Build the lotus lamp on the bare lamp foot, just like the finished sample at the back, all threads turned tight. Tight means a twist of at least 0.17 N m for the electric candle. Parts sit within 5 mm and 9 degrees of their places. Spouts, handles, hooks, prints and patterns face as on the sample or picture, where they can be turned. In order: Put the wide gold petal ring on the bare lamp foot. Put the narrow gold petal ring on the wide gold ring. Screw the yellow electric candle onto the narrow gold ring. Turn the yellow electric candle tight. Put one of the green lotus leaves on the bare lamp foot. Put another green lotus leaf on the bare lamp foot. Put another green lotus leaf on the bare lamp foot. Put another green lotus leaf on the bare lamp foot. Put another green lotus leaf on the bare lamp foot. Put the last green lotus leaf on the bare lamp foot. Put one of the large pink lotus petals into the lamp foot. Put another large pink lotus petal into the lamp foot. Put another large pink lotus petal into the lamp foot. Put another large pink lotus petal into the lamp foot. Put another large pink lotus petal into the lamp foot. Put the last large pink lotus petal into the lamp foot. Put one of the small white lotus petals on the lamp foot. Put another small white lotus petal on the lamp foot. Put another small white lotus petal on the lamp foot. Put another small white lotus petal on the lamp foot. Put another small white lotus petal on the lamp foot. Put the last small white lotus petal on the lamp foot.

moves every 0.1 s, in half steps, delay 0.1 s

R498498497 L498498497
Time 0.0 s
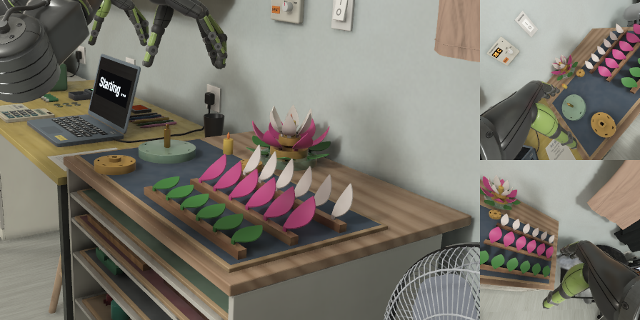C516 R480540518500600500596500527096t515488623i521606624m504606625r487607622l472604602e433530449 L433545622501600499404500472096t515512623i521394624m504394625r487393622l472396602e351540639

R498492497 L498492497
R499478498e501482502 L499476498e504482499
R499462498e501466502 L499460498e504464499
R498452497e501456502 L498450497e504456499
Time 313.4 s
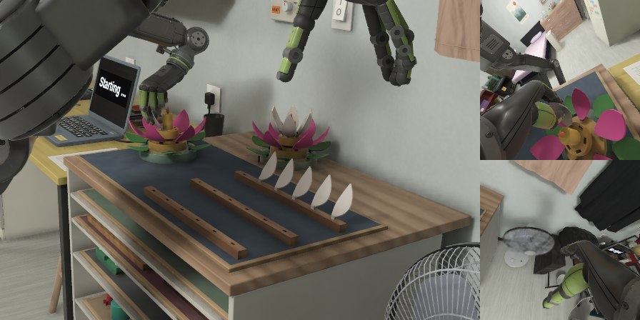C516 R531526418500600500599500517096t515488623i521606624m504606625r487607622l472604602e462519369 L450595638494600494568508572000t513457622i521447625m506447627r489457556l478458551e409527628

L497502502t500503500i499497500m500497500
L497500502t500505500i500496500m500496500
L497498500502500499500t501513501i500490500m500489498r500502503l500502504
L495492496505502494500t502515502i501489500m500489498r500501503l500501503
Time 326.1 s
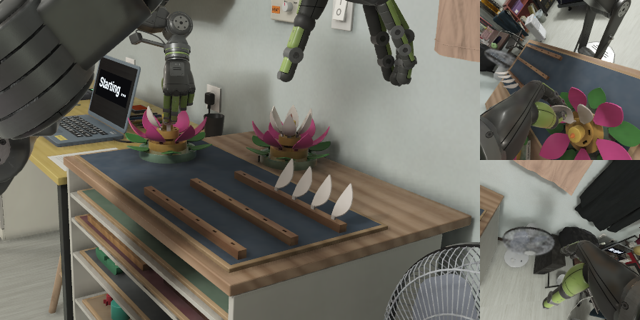C516 R531526418500600499599500517096t515488623i521606624m504606625r487607622l472604602e462519369 L462592634495598519483480597000t515459624i523446625m506448625r490457556l478458551e397517627

L496502508479496496500t502481492i498510496m499511494r500500501l500501501
L495504514460494490500t504469484i497517492m498517490
L494504512466492488500t505464479i496520490m498519487
L496506508480490493500i494519490m498520487r499500500
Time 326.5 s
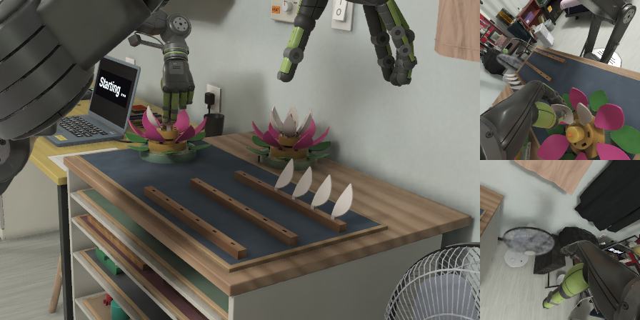C516 R531526418500600500599500517096t515488623i521606624m504606625r487607622l472604602e462519369 L461592634498600505481495598000t516458623i525447625m506448625r490457557l478459552e398518628

L496508505485490496500i492517491r499499499l500499499
L497510502489492496500t505466480i495520490m498521486
L497512500493494498500
L497514500497494500500
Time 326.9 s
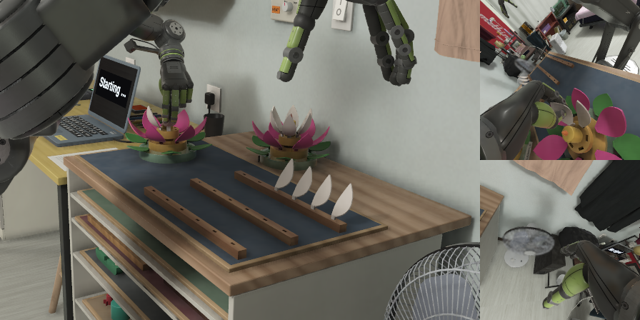C516 R531526418500600500599500517096t515488623i521606624m504606625r487607622l472604602e462519369 L461593635503600493474508596000t515457623i526447625m506447626r490457556l478458551e399519628

L497516500
L497518500
L499516498
L499514498t506467481m498523484
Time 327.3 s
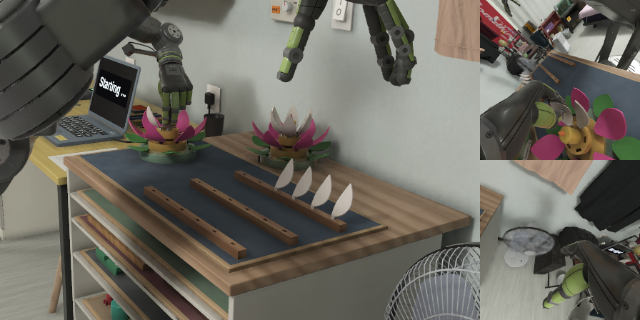C516 R531526418500600500599500517096t515488623i521606624m504606625r487607622l472604602e462519369 L461595635503600492471509595000t515456623i525447625m506446626r489457556l478458551e399519628

hold
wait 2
L497510502t503482492i497510495m499513493
Lt499500500i500501500m500501500
L497506502t500502500i500498500m499498500
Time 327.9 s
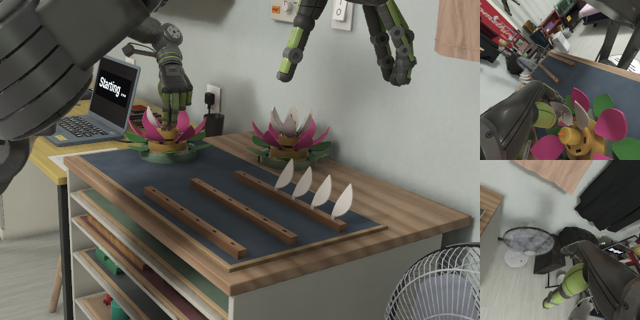C516 R531526418500600500599500517096t515488623i521606624m504606625r487607622l472604602e462519369 L461595635503600492471508595000t515456623i525447625m507446626r489457556l478458551e399519628

L496502501t500505500i500497499m499497499
L496498501t500512501i500491500m500491499r500501502l500501501
L497496500501500502500t501515502i499490500m500491499r500502506l501502504
L501490494510502503500t501510501i499493500m500494499r500501504l500501503
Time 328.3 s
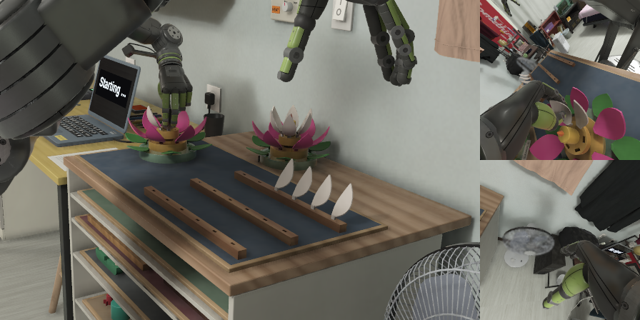C516 R531526419500600499599500517096t515488623i521606624m504606625r487607622l472604602e463519369 L461595635503600492471509595006t514462623i525441625m506440626r490457556l478458551e399519628

L504482489519506506500t500504501i499499500m500499500r501503504l501501505
L504476485528508507500m500501500r501502504l500500503
L504470482534508509500r500501505l500500503
L508456481537504510500l500500502
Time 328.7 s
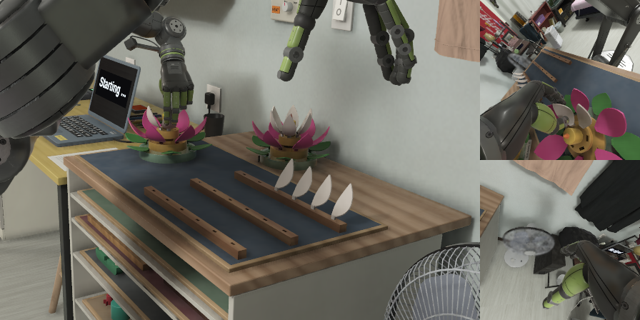C516 R531526419500600499599500517096t515488623i521606624m504606625r487607622l472604602e463519369 L461592634499600505475495597021t515471624i524435625m506435625r490460563l478460557e396516627

L513448480534496509500l501501502e486494498
L520458480522486506500l501501502
L531476474511476504500l501501501
L545494466505466504500
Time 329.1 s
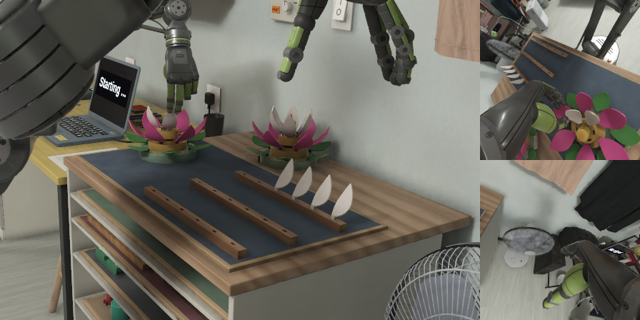C516 R531526418500600499599500517096t515488623i521606624m504606625r487607622l472604602e463519369 L464583631492596528473471592021t515471625i524436625m506435625r490460566l479461559e394515627

L556504461503458500500
L570508453503448500500
L581510444501440502500
L590512437501432502500
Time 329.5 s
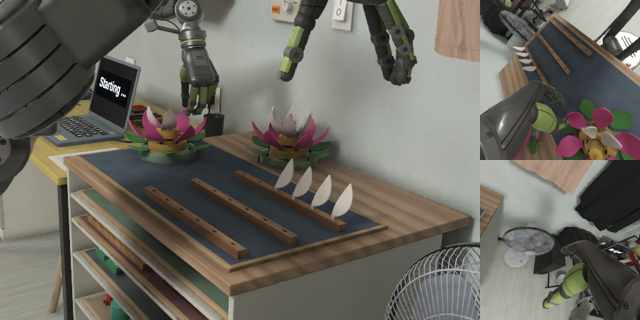C516 R531526419500600499599500517096t515488623i521606624m504606625r487607622l472604602e463519369 L476583622481595527446467578021t515471625i524436625m506435625r490460566l479461559e401519628

L595512434504426502500
L598512431503422500500
L600512430501422502500
L597512432501422502500
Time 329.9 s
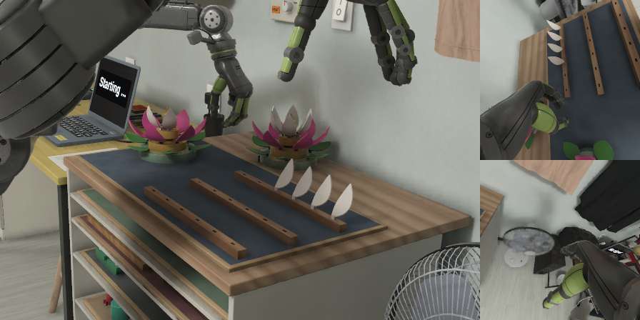C516 R531526419500600499599500517096t515488623i521606624m504606625r487607622l472604602e463519369 L500586605468594511412466532021t515471625i524436625m506435625r490460566l479461559e424532626

L595512434501424502500e606530465
L589512438501430502500
L581510444501436502500
L567508452501444502500
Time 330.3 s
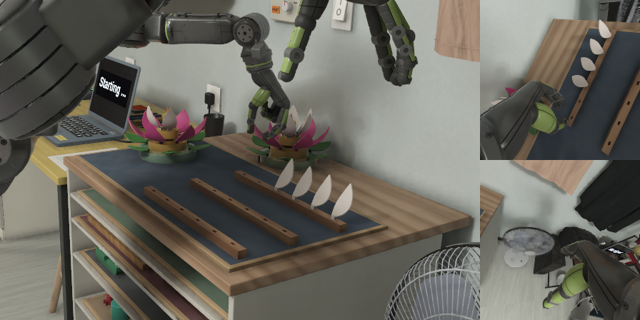C516 R531526418500600499599500517096t515488623i521606624m504606625r487607622l472604602e462519369 L521589590464593492409464482021t515471625i524436625m506435625r490460566l479461559e446539617

L556506461501452502500
L543506470500462500500
L530506477500474500500
L518508487500484500500
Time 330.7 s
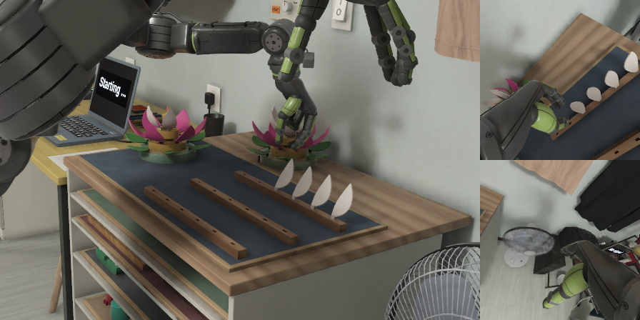C516 R531526418500600499599500517096t515488623i521606624m504606625r487607622l472604602e462519369 L532591582467593482419462455021t515471625i524436625m506435625r490460566l479461559e456541611

L508510494500490500500
L502510499
L500508500
hold
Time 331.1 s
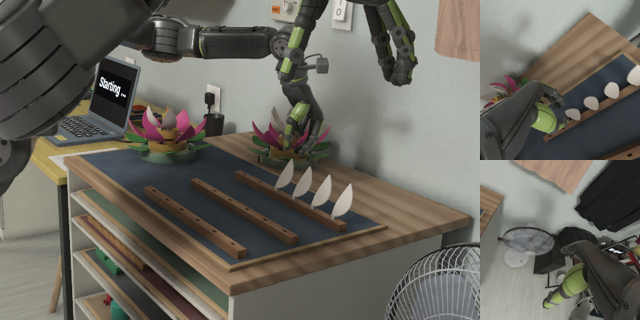C516 R531526418500600500599500517096t515488623i521606624m504606625r487607622l472604602e462519369 L535593579469593479424462448021t515471625i524436625m506435625r490460566l479461559e459542608

hold
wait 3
L497498502
hold
hold
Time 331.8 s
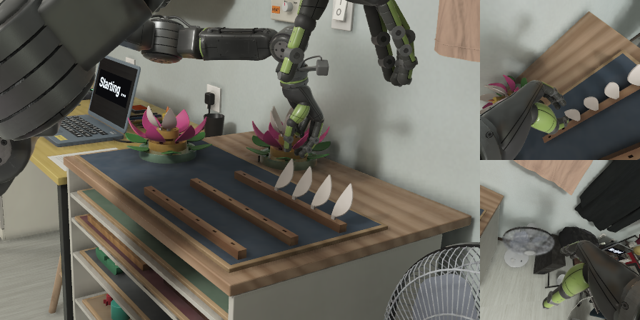C516 R531526418500600500599500517096t515488623i521606624m504606625r487607622l472604602e462519369 L535594579469593479423462448021t515471625i524436625m506435625r490460566l479461559e459542607

hold
L496508501
L494518502499498498500
L493530500
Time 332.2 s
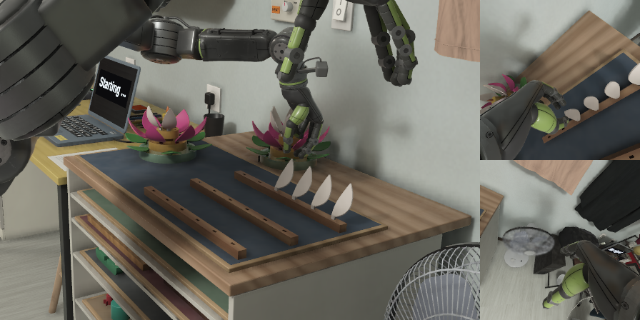C516 R531526418500600500599500517096t515488623i521606624m504606625r487607622l472604602e462519369 L535595579469593479423462448021t515471625i524436625m506435625r490460566l479461559e459543608

L492536499500498497500
L493538498
L494532499
L493526498
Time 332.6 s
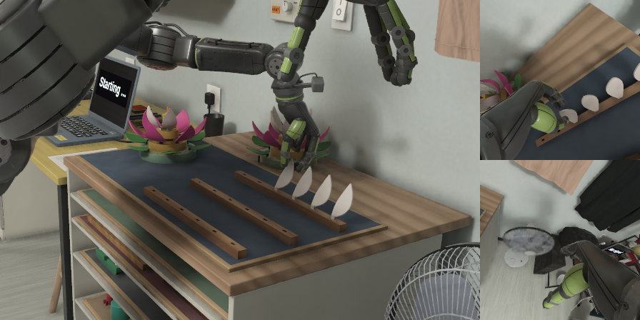C516 R531526418500600499599500517096t515488623i521606624m504606625r487607622l472604602e462519369 L534603579470593478424463447021t515471625i524436625m506435625r490460566l479461559e457546607

L492520496
L492516496
L496508498
L497502500
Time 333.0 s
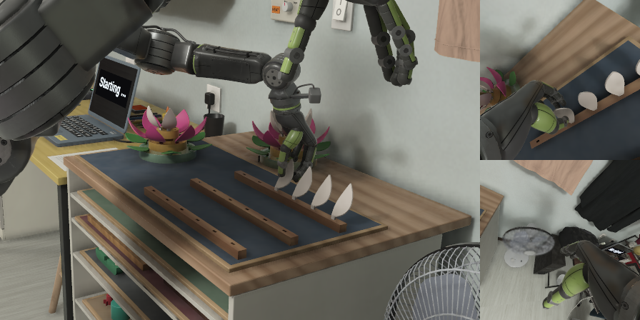C516 R531526418500600500599500517096t515488623i521606624m504606625r487607622l472604602e462519369 L533608578470593478424463447021t515471625i524436625m506435625r490460566l479461559e456548607

hold
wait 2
Lt500494500i500505500m500505500
hold
Lt500494500i500506500m500505500
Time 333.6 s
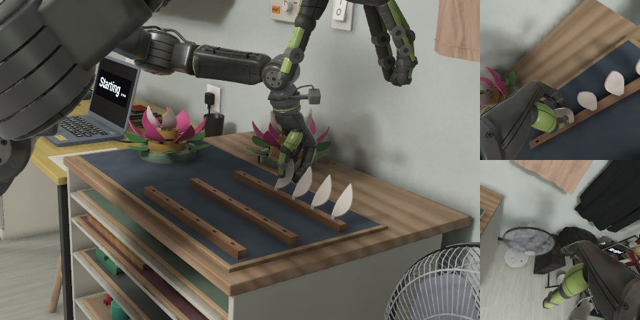C516 R531526418500600500599500517096t515488623i521606624m504606625r487607622l472604602e462519369 L532608578470593478424463447015t515468625i524438626m506438625r490460566l479461559e456549607

L498498501498500501500t500494500i500506500m500505500
Lt500495500i500506500m500505500
Lt500495500i499506500m500505500
Lt500498500i499505500m500505500
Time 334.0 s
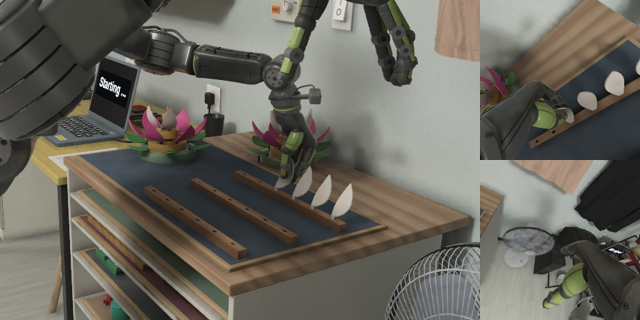C516 R531526418500600500599500517096t515488623i521606624m504606625r487607622l472604602e462519369 L532608578470593478424462447002t515462625i524446626m506444625r490460566l479461559e457549607

L498498501498500501500t500496499i499502499m500501499
Lt501492497i499503498m500501498r500500499l500500499
Lt501488496i499504498m500503498r500500497l500500497
L498496501t502487495l501500497
